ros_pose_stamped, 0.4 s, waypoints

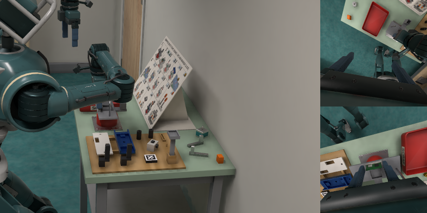R 393 139 90, 0 0 -100, 26 97 0, 52. L 325 280 311, -1 0 -100, -1 -100 0, 110. Base. Camera -293 -1592 930, 44 80 -41, 89 -46 7
right_pose: {position: {x: 0.3931, y: 0.1387, z: 0.0898}, orientation: {x: 0.132, y: 0.991, z: 0.000, w: 0.002}}
right_gripper: {position: 0.0520}
left_pose: {position: {x: 0.3247, y: 0.2804, z: 0.3107}, orientation: {x: 1.000, y: -0.004, z: -0.004, w: 0.000}}
left_gripper: {position: 0.1100}
base: {forward: 0.0000, left: 0.0000, turn_left: 0.000}

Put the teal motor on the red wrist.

right_pose: {position: {x: 0.3978, y: 0.1357, z: 0.1109}, orientation: {x: 0.149, y: 0.989, z: 0.000, w: -0.005}}
left_pose: {position: {x: 0.3247, y: 0.2804, z: 0.3106}, orientation: {x: 1.000, y: -0.004, z: -0.004, w: 0.000}}
base: {forward: 0.0000, left: -0.0001, turn_left: 0.000}
